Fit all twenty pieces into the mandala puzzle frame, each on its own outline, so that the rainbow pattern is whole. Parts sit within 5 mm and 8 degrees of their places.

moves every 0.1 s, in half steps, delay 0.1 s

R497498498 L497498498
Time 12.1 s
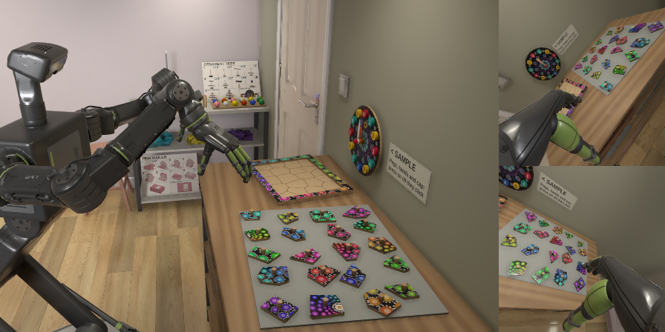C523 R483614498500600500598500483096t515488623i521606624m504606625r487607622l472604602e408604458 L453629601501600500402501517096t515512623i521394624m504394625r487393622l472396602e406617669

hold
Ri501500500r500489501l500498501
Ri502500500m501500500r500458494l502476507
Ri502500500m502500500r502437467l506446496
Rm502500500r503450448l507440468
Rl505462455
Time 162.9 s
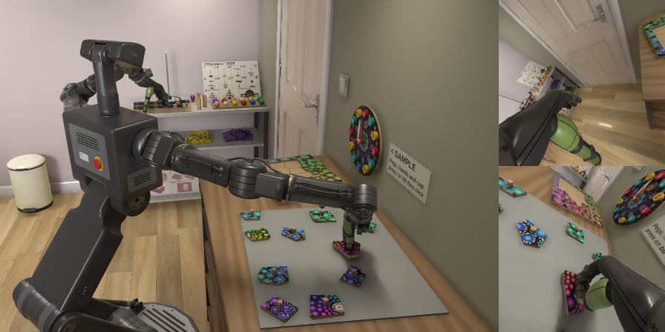C523 R571676519500600500518500598007t514536624i524557625m506559625r490540562l479540556e497619501 L400629700500600501436501423096t515512623i521394624m504394625r487393622l472396602e318618694

R502456553500516500500
R503466576500524500500e485488480
R503478603500532500500e487494484
R501486623500538500500e491498491
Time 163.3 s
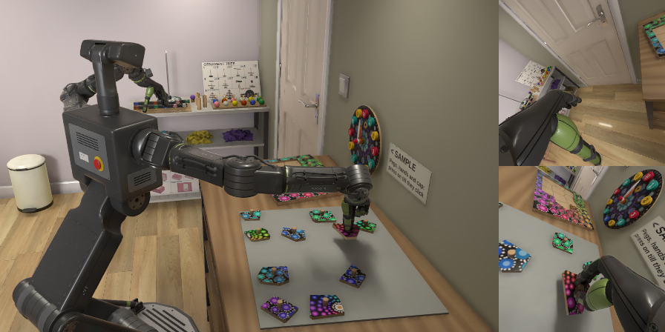C523 R571669535500600500534500594007t515536624i524557625m506559625r490541561l479540555e493617498 L400629700500600501436501423096t515512623i521394624m504394625r487393622l472396602e318618694

R495492631500542500500
R491496631500542500500t502504499m500498499r500501499l500501499
R485498629501542498500
R480498628501542498500t502505499r500501498
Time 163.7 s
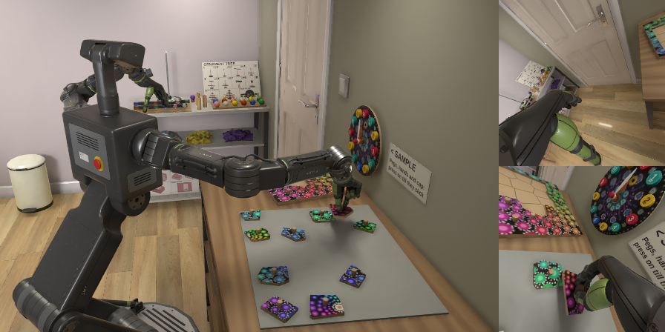C523 R570668559500600499558501582007t515536624i524557625m506559625r490541561l478540555e494617499 L400629700500600501436501423096t515512623i521394624m504394625r487393622l472396602e318618694

R476498628501544498500t501505499i499496499
R470498626500544500500m500499500l501500499
R466498625500544500500
R462496623501544498500
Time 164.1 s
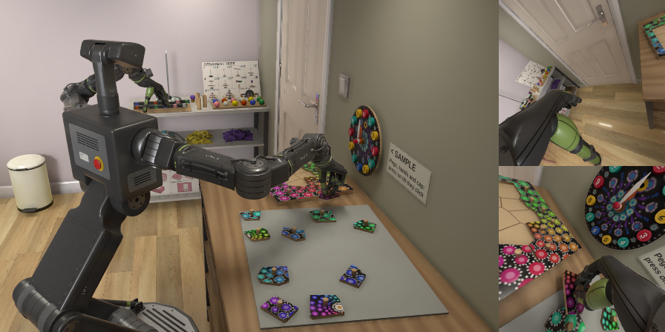C523 R563668590500600499582501557006t515537624i523557625m506559625r490542559l479541554e503625511 L400629700500600501436501423096t515512623i521394624m504394625r487393622l472396602e319618694

R457496619501542498500e542532593
R450496619500542500500e539530608
R448498612500542500500e533524619
R449500604500538500500
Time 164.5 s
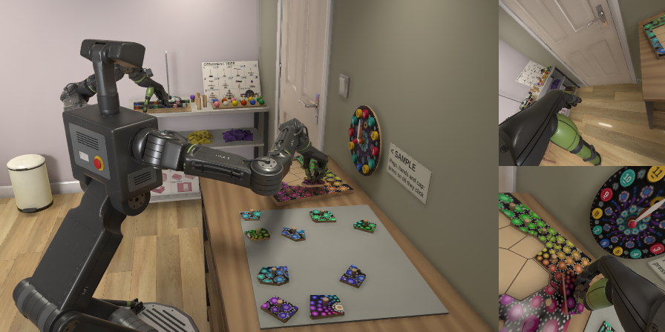C523 R553668615500600500596500529006t515537624i523557625m506559625r490542559l479541554e511631534 L400629701500600501436501423096t515512623i521394624m504394625r487393622l472396602e318618694

R454502585500532497500
R460508567501526498500
R472516544500516500500
R484522523499510502500
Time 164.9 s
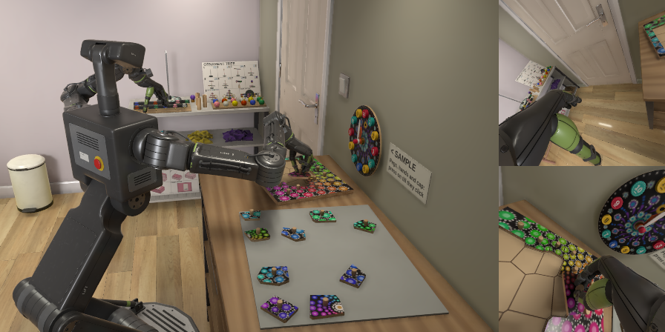C523 R546670630500600500599499511006t515537624i523557625m506559625r490542559l479541554e513634549 L400629701500600501436501423096t515512623i521394624m504394625r487393622l472396602e318618694

R491524509t500503499i500499499
R497522500r499500501l500500501
R498514499
hold
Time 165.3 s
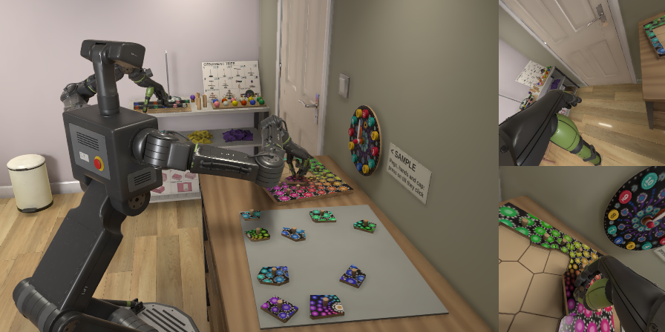C523 R544675632500600500600500508005t516537624i523555624m506560625r490542560l479541554e512637553 L400629701500600501436501423096t515512623i521394624m504394625r487393622l472396602e318618694

hold
hold
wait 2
R501498496
Ri500499501m500497499
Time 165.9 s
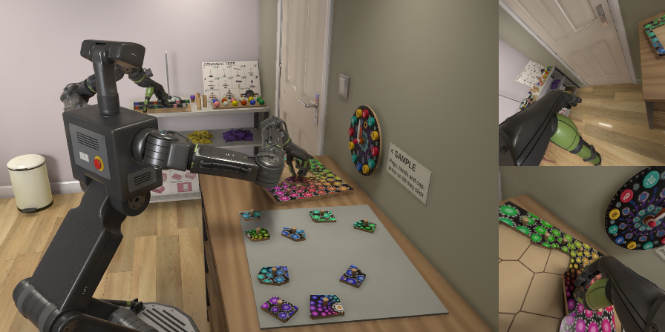C523 R544675632500600500600500508005t516537624i523555624m506560625r490542560l479541555e512637553 L400629701500600500436501423096t515512623i521394624m504394625r487393622l472396602e318618694

Rt499503499
Ri500499500
hold
Rm500496498
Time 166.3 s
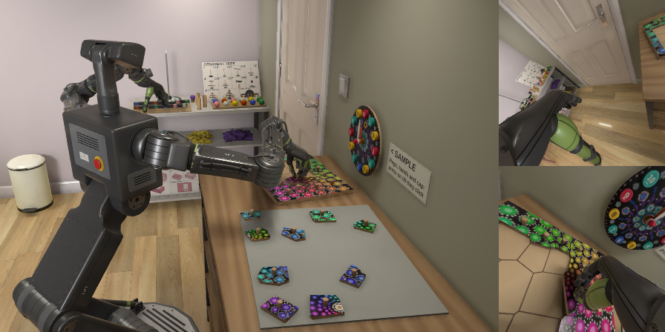C523 R544675632500600500600500508005t516537624i523554625m506560625r490542560l479541555e512637553 L400629701500600501436501423096t515512623i521394624m504394625r487393622l472396602e318618694

Rl500500499
Ri500499500r500500499
hold
hold
R498498499501506498500
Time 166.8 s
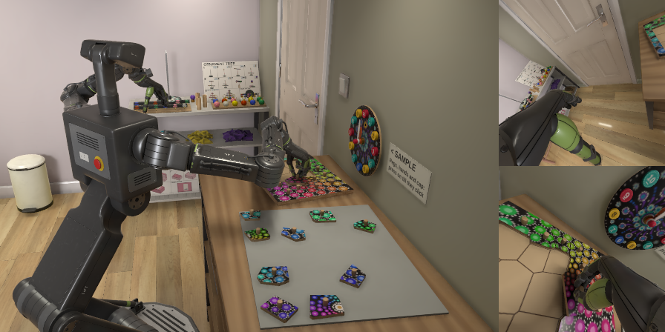C523 R544675632500600500600500508005t516537624i523554625m506560625r490542559l478541554e512637553 L400629701500600501436501423096t515512623i521394624m504394625r487393622l472396602e318618694

R499496502501514498500
R500498503500518500500
R500498503500516500500
R500502500
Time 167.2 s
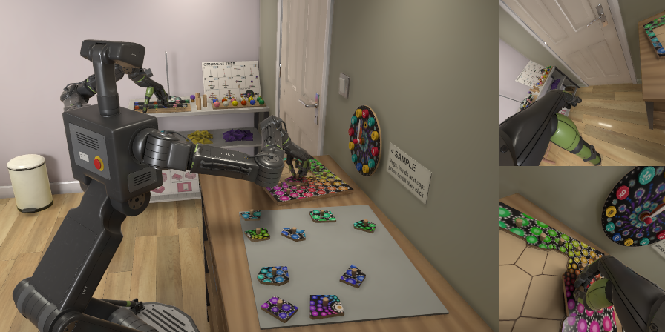C523 R545675632500600500600500499005t516537624i523553625m506560625r490542559l478541554e512638556 L400629701500600501436501423096t515512623i521394624m504394625r487393622l472396602e318618694

R498504499
R498508496
R500508497
R501506496
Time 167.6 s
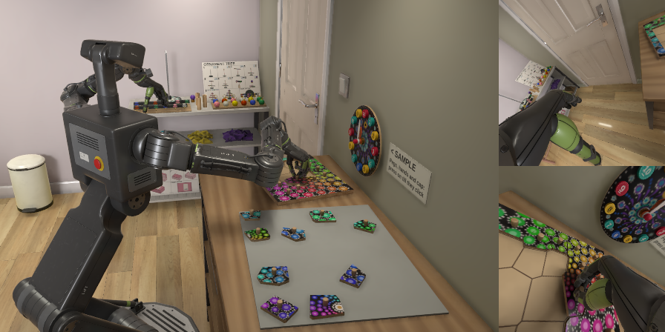C523 R544677632500600500600500496005t516537624i523553625m506560625r490542559l478541554e512638557 L400629701500600501436501423096t515512623i521394624m504394625r487393622l472396602e318618694

R501504491
R501500488500502500500
R501498488
R500498493500500500500
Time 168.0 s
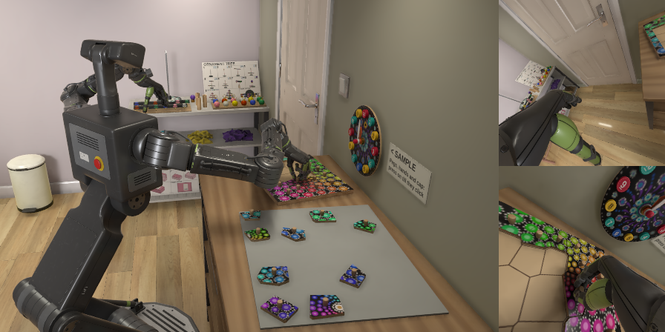C523 R545678631500600500600500496005t516537624i523553625m506560625r490542559l478541554e511639555 L400629701500600501436501423096t515512623i521394624m504394625r487393622l472396602e318618694

R499500494
hold
R500500497
Rt498504499
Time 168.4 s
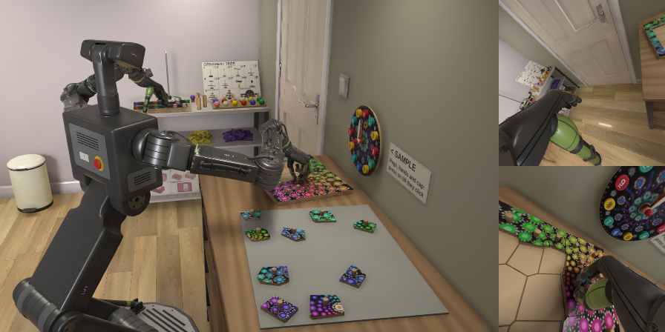C523 R545678630500600500600500496005t516537624i523553625m506559625r490542559l478541554e512639554 L400629701500600501436501423096t515512623i521394624m504394625r487393622l472396602e318618694

R500500497
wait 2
Rt499502500m500498500
Rt500499500m500499500
Rt500498500i500502500m500502500
Rt500496500i500505500m500504500
Rt499491500i501513501m500509500r500500502l500500501
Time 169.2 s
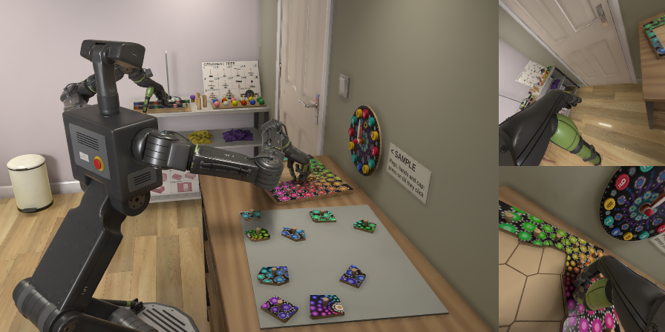C523 R545678630500600500600500496007t516535624i523554625m506561625r490542559l478541554e512639554 L400629701500600501436501423096t515512623i521394624m504394625r487393622l472396602e318618694

Ri500512501m500506500r500498503l500500502
Ri500508500m500503500r500498504
Ri500502500l500500502
Rr500500502
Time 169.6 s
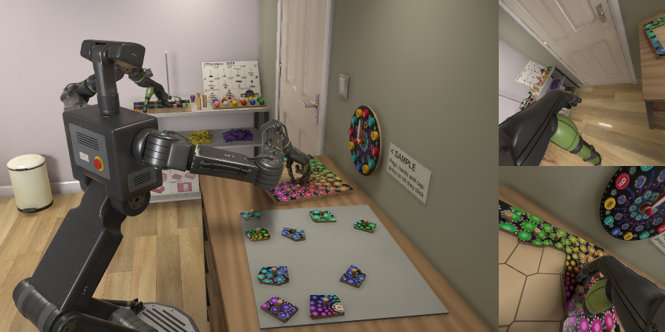C523 R545679630500600500600500496025t515527624i524567625m506567625r490540563l478540556e511639554 L400629701500600501436501423096t515512623i521394624m504394625r487393622l472396602e318618694

Rr500500502l500500502
R498492499
R498484499r500500502l501500501
R500472493500498500500l501500501
R504462481500494500500
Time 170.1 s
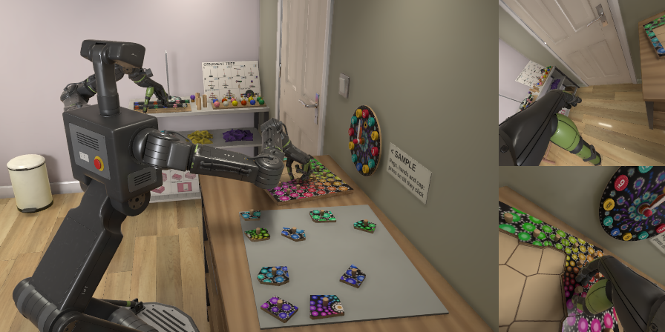C523 R545677630500600500600500496025t515526624i524566625m506567625r490540565l478540558e512638554 L400629701500600501436501423096t515512623i521394624m504394625r487393622l472396602e318618694

R509460460500486500500l500499501e505476452
R511468436500476500500e500476420
R513478412500464500500e492472387
R512486389502456501500l501499501
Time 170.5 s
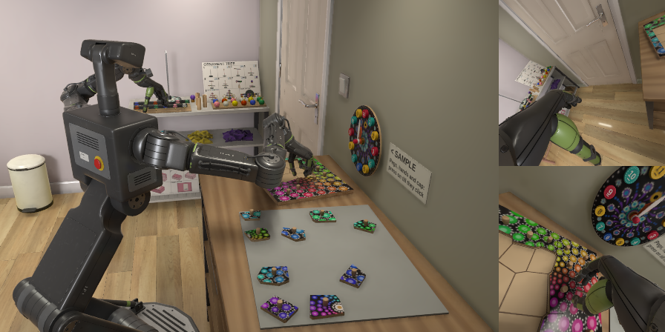C523 R547669620500600500600500510025t515526624i524566625m506567625r490540566l478540559e512632538 L400629701500600500436501423096t515512623i521394624m504394625r487393622l472396602e318618694

R507492380502452501500
R498494381502450501500
R487496386500448500500
R477496391499448502500
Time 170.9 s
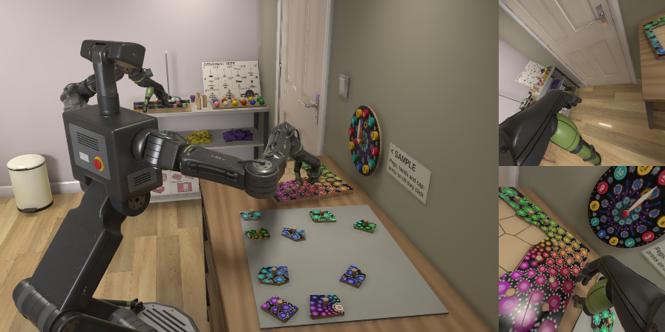C523 R549668598500600500592500540025t515526624i524566625m506567625r490540566l479539560e504626514 L400629700500600501436501423096t515512623i521394624m504394625r487393622l472396602e318618694

R467498394499448502500
R459496398502448501500
R450496404502450501500
R441496407502450501500e416462443
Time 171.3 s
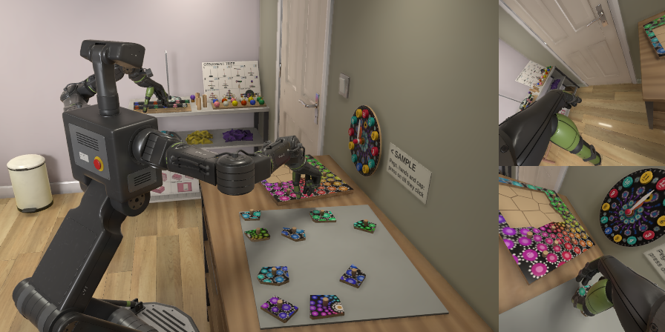C523 R541668572500600500566500575025t515526624i524566625m506567625r490540566l479539560e483609489 L400629700500600501436501423096t515512623i521394624m504394625r487393622l472396602e319618694

R430498412500448500500e415484447
R421498417500448500500e416502453
R414500424500448503500
R409500431500450503500
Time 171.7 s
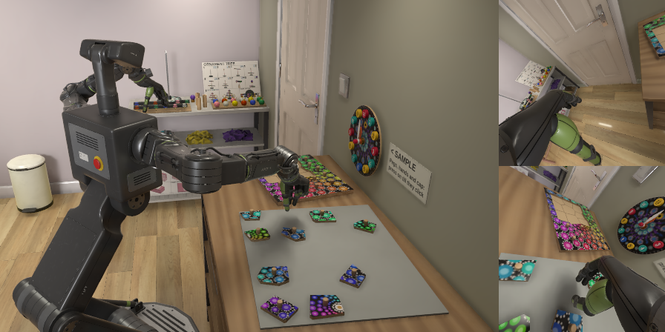C523 R526668553501600500535500594025t515526624i524566625m506567625r490540566l479539560e464607478 L400629700500600501436501423096t515512623i521394624m504394625r487393622l472396602e318618694

R414500442499456502500
R425502454499464502500
R443504470499472502500
R461506482499482502500
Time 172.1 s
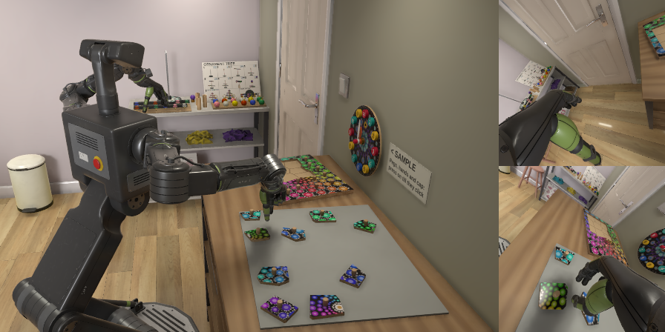C523 R509669541501600501506499600025t515526624i524566625m506567625r490540566l479539560e450610474 L400629700500600501436501423096t515512623i521394624m504394625r487393622l472396602e318618694

R479508492499490502500
R492508497
R500506500
R502502501499500502500
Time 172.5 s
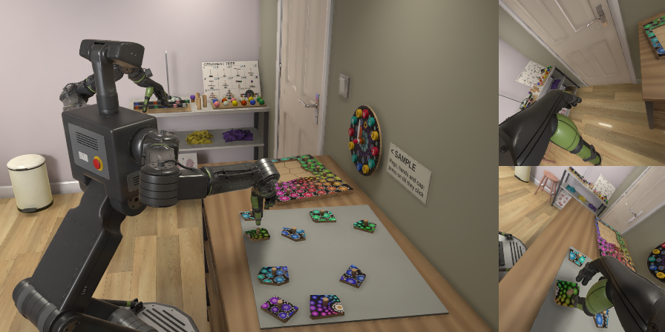C523 R505670540501600500500500600025t515526624i524566625m506567625r490540566l479539560e448610473 L400629700500600501436501423096t515512623i521394624m504394625r487393622l472396602e318618694

R500500500
hold
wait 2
R500498503
R501500506
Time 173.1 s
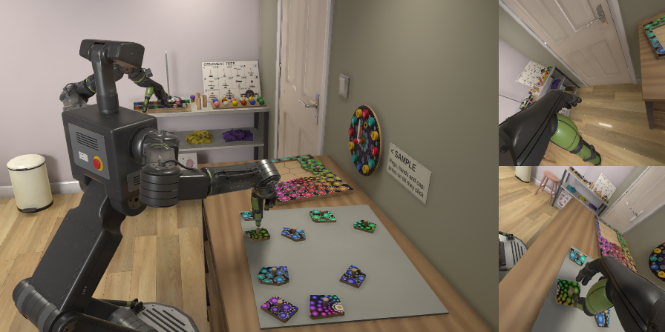C523 R505671539500600500500500600025t515526624i524566625m506567625r490540566l479539560e448610473 L400629700500600501436501423096t515512623i521394624m504394625r487393622l472396602e318618694

hold
hold
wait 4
R500510500
R500522500
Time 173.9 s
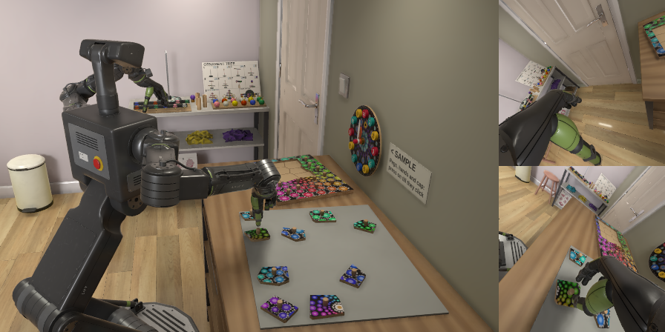C523 R505671540500600500500500600025t515526624i524566625m506567625r490540566l479539560e449610473 L400629700500600501436501423096t515512623i521394624m504394625r487393622l472396602e318618694

R500532503
R500538503
R502532501
R500522500
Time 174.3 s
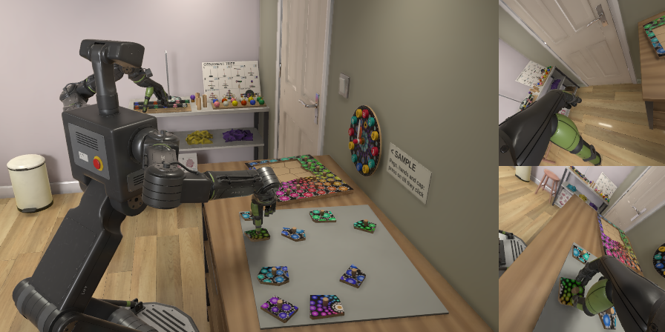C523 R505678540500600500500500600025t515526624i524566625m506567625r490540566l479539560e451612474 L400629700500600501436501423096t515512623i521394624m504394625r487393622l472396602e318618694

R499510502
R499502502
hold
hold
Rt500511500i500495500m500489500
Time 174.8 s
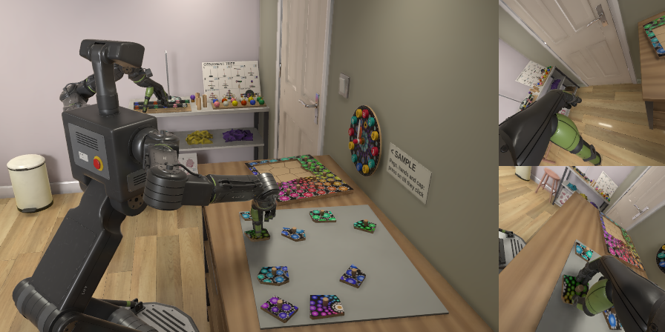C523 R505680540500600500500500600025t515526624i524566625m506567625r490540566l479539560e451612474 L400629700500600501436501423096t515512623i521394624m504394625r487393622l472396602e318618694

hold
Rt500505500i500495500m500495500
Rt500503500i500495500m500497500
Rt500501500m500499500
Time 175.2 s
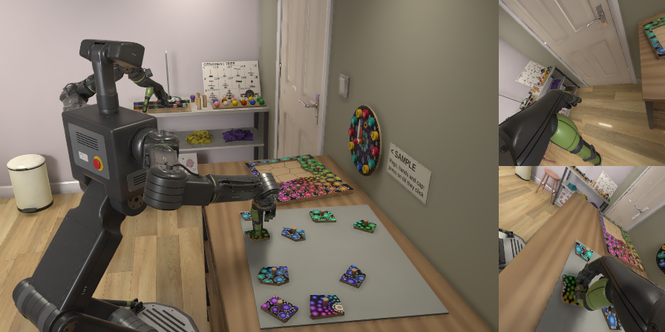C523 R505680540500600500500500600010t515535625i524561626m506559626r490540566l479539560e451612474 L400629700500600501436501423096t515512623i521394624m504394625r487393622l472396602e318618694

Rt500505498i499499499m500497499r500501499l500500499
R500492500r500500497l500500498
R500482500t500506498i500499499m500496498l501500497
R503470507i500497500r500500497
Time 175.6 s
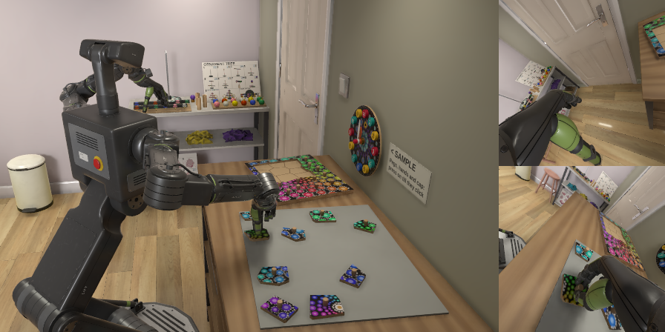C523 R505680540500600500500500600007t515536624i523559625m507558626r490540565l479539559e451612473 L400629700500600501436501423096t515512623i521394624m504394625r487393622l472396602e318618694

R506458519t500504500l500501498
R515456538r500501498
R526462557
R538474581500498500500
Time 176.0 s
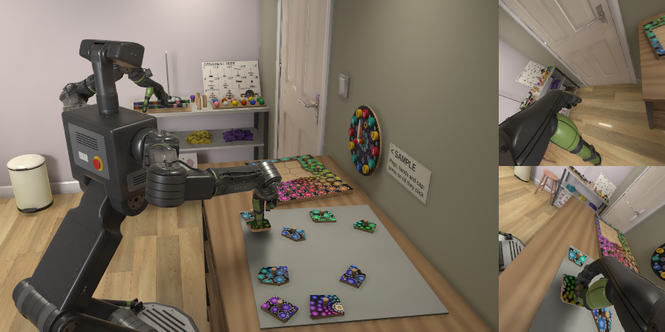C523 R507672543500600500500500600007t515536625i524558625m507557625r490540562l479540556e453610474 L400629700500600501436501423096t515512623i521394624m504394625r487393622l472396602e318618694

R548484605
R553492619500498500500
R556496622
R554498621500498500500
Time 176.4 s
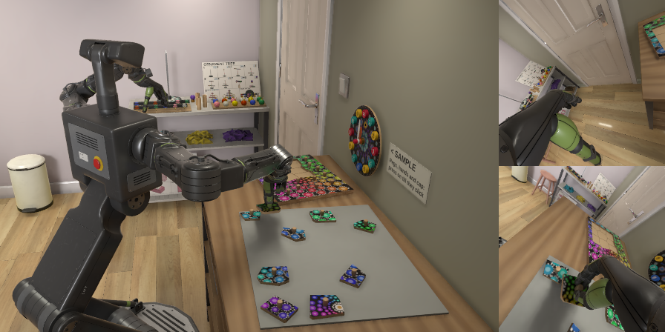C523 R518668568500600500498500600007t515536625i524558625m507557625r490541561l478540556e480612486 L400629700500600501436501423096t515512623i521394624m504394625r487393622l472396602e318618694

R554500621
R553500619
R553498619501498498500
R552498620
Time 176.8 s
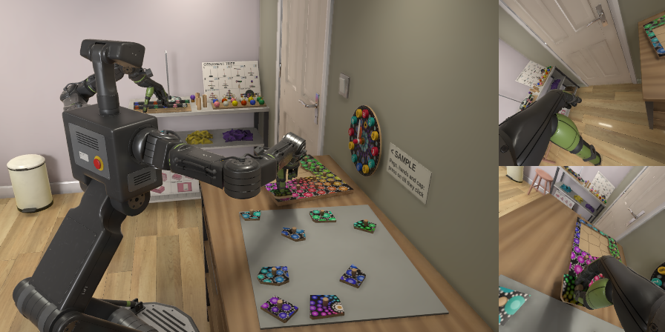C523 R529669594499600500497500600007t515536625i524558625m507557625r490541561l478540556e500621506 L400629700500600501436501423096t515512623i521394624m504394625r487393622l472396602e318618694

R552498620e563528618
R553498619500498497500
R555496617
R551498615
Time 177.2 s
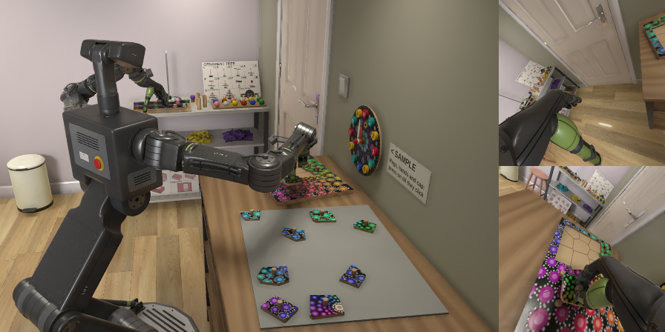C523 R539668617499600500496500600007t515536625i524558625m507557625r490541561l478540556e510626526 L400629701500600501436501423096t515512623i521394624m504394625r487393622l472396602e318618694

R550496609
R544500594501498496500
R536504577
R528510554
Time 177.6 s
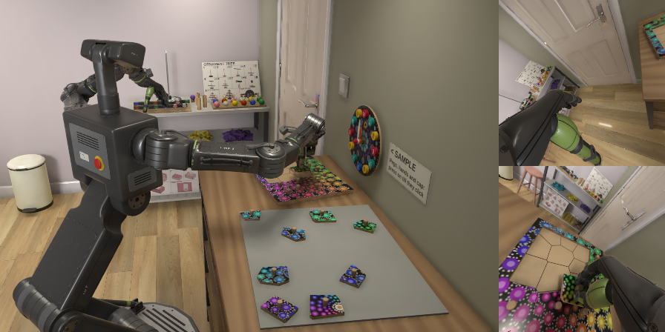C523 R550669643499600500495500600007t515536625i524558625m507557625r490541561l478540556e513628560 L400629701500600501436501423096t515512623i521394624m504394625r487393622l472396602e318618694

R519514533501500498500
R511520512t499505498i500499499m499497499
R505524503
R501520498
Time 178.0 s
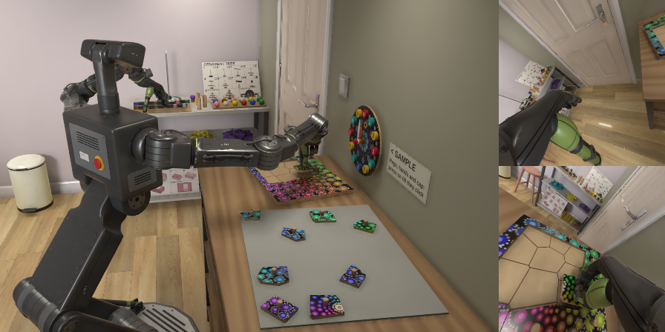C523 R554673650499600500495500600006t515536625i524558625m506557625r490541561l478540556e511630568 L400629701500600501436501423096t515512623i521394624m504394625r487393622l472396602e318618694

Rt500506498r500501499l500500499
Rm500496499r500501498
Ri500498500l500501498
hold
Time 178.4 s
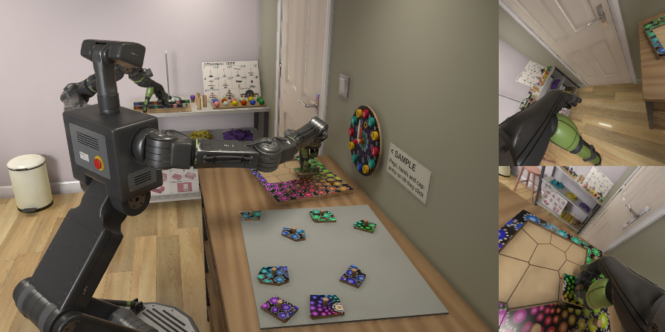C523 R554675650500600500495500600006t515537624i524559625m506557626r490541560l478540555e511630567 L400629701500600501436501423096t515512623i521394624m504394625r487393622l472396602e318618694

hold
hold
R498496496
hold
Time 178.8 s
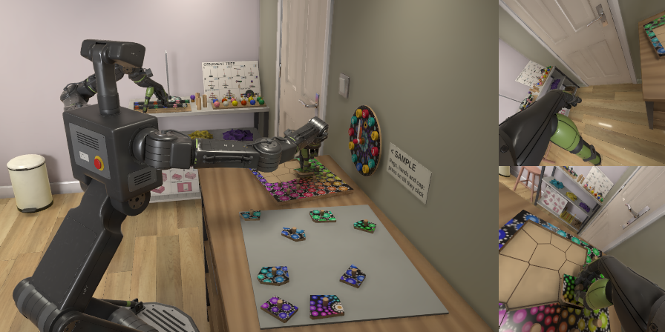C523 R554675650500600500495500600006t515537624i524559625m506557626r490542559l478541554e511630567 L400629701500600501436501423096t515512623i521394624m504394625r487393622l472396602e318618694

hold
hold
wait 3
R498500496504496501500
R501504496507492500500
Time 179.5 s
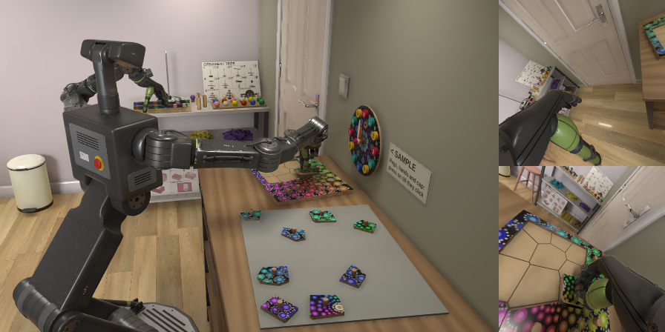C523 R554675649500600500495500600006t515537624i524559625m506557626r490542559l478541554e511630567 L400629701500600501436501423096t515512623i521394624m504394625r487393622l472396602e318618694

R502506494506494499500
R500508497503498500500
R498510499e498500499
R498510499
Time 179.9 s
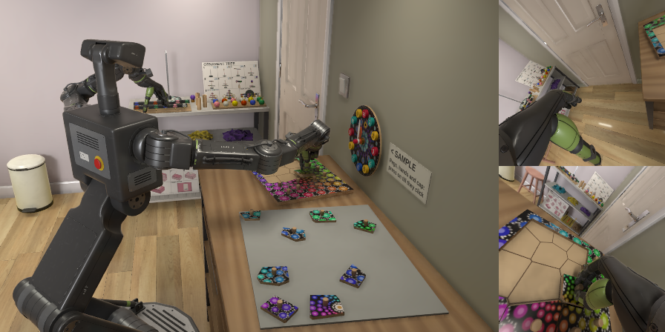C523 R554677649500600504491496600006t515537624i524559625m506557626r490542559l478541554e511632566 L400629701500600501436501423096t515512623i521394624m504394625r487393622l472396602e318618694

R502504497
R503502495
R502500497
R501500498
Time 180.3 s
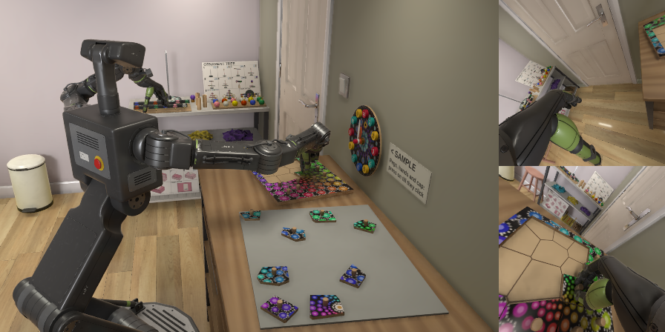C523 R555679649500600504491496600006t515537624i524559625m506557626r490542559l478541554e511632566 L400629701500600501436501423096t515512623i521394624m504394625r487393622l472396602e318618694

R501500498
R498502499t500505499i499497499m500496498r500500499
R498500499
hold
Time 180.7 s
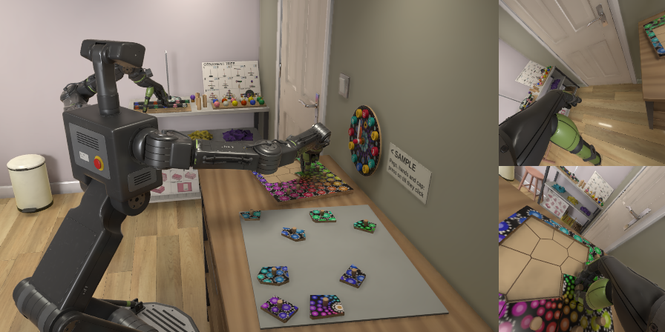C523 R555679649500600504491496600005t515537624i524558625m506556625r490541559l478541554e511632567 L400629701500600501436501423096t515512623i521394624m504394625r487393622l472396602e318618694

hold
R500500497t500504499i499498499m500498499
Rt500501500i500499500m500499500
Rt500499500i500501500m500501500
Rt500497500i500503500m500503500
Rt500495500i500505500m500505500
Rt500490500i500510500m500511500r500500502l500500502
Rt500489500i500506500m500508500l500500503
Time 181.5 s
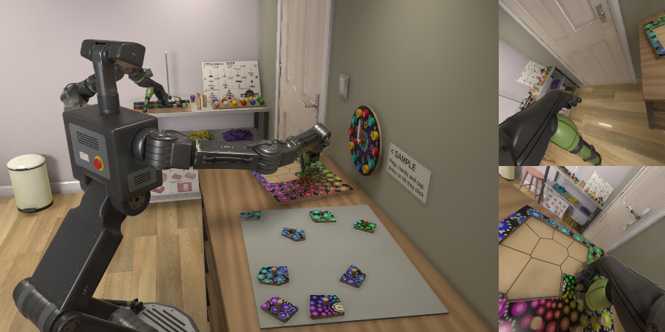C523 R555679649500600504491496600013t515534624i524562625m506561625r490541559l478541554e511632567 L400629701500600500436501423096t515512623i521394624m504394625r487393622l472396602e318618694

Rt500490499
Rr500500502
R498498499t500498500i500499500l500500502
R498496499t500502501r500500502
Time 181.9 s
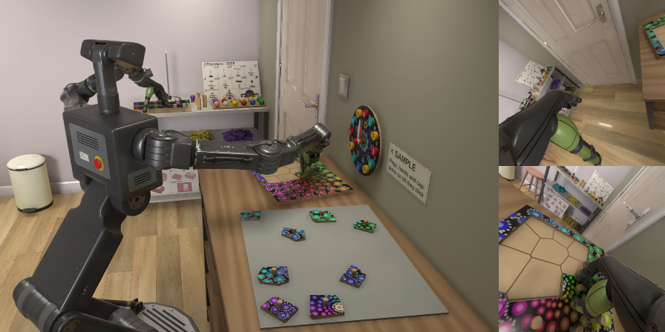C523 R555680648500600504491496600030t515523624i524567625m506567625r490541562l478541556e511632567 L400629701500600501436501423096t515512623i521394624m504394625r487393622l472396602e318618694

R498486499t500504501r500500502
R497476498t500504500r500500502l501499501
R499464492500506500500r500500502
R500456483498514499500
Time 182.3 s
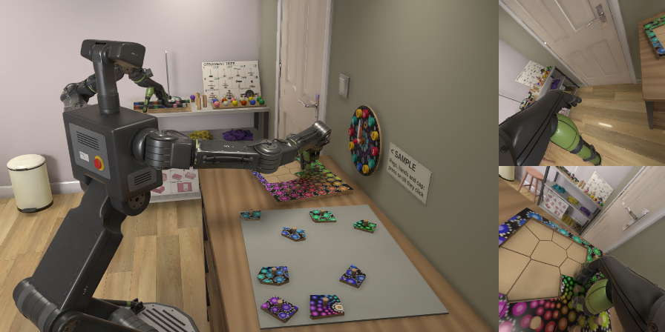C523 R555677648500600504491496600026t515526624i524567625m506567625r490541564l478540558e511631567 L400629701500600501436501423096t515512623i521394624m504394625r487393622l472396602e318618694

R501458464497526500500r500499501l500499501
R500470448497538500500r500499501
R501480430497554500500m500499500
R502488418497564500500e498480398
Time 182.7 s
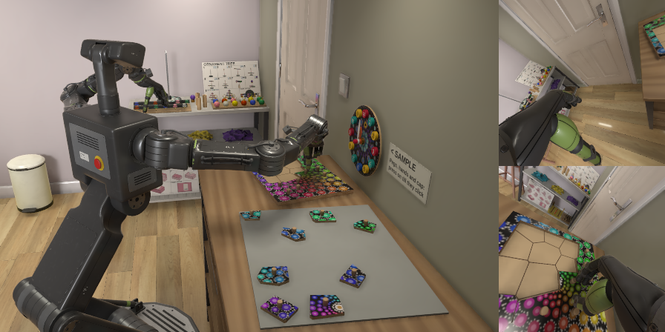C523 R556669640501600501514498599025t515527624i524567625m506567625r490540565l478539559e513628555 L400629701500600500436501423096t515512623i521394624m504394625r487393622l472396602e318618694

R502494411497568500500l501500500e492478404
R501496412499570502500
R501498412499570502500
R502496413500570500500
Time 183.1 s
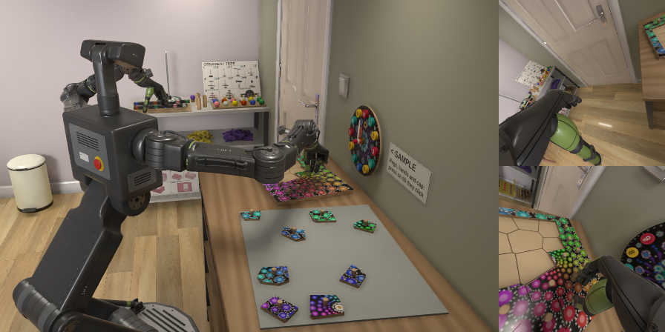C523 R557668619501600500566500575024t515527624i524567625m506566625r490540566l479539560e511624530 L400629700500600501436501423096t515512623i521394624m504394625r487393622l472396602e318618694

R501498412500570500500
R501498412500570500500
R501498412500570500500
R501498412499570502500
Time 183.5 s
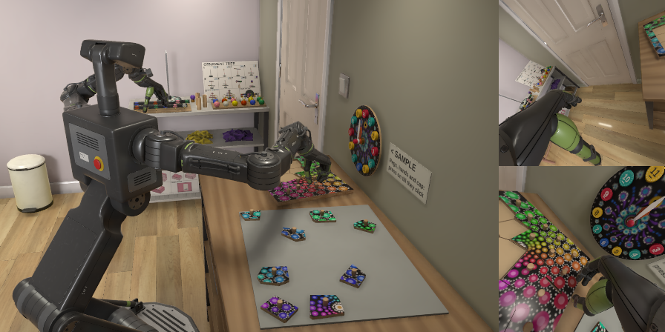C523 R557668602501600500592499539024t515527624i524567625m506566625r490540566l479539560e508623521 L400629700500600501436501423096t515512623i521394624m504394625r487393622l472396602e318618694

R502498413499570502500
R502498413500570500500
R501498415500566500500
R500498420499562502500
